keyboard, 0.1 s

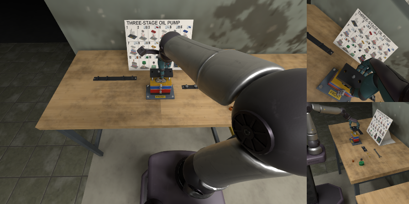R 42 428 491, 1 100 -1, -3 1 100, 48, tips 15 14 124, 21 77 126, 4 77 126, -13 77 121, -27 72 109. Camera 594, 0 82 57, 100 0 0

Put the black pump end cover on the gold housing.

> f2 x15
